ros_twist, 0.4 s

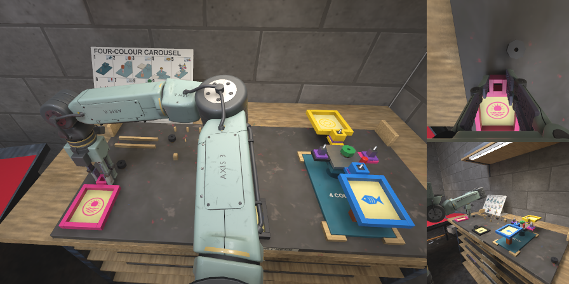R 610 366 43, 0 0 -100, 2 -100 0, 31. Base. Camera 239 6 553, 73 5 -68, 7 -100 0

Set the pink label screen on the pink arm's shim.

twist: {linear: {x: 0.017, y: -0.172, z: 0.094}, angular: {x: 0.01, y: -0.01, z: 0.35}}
gripper: {position: 0.000}
cmd_vel: {linear: {x: 0.000, y: 0.000}, angular: {z: 0.000}}
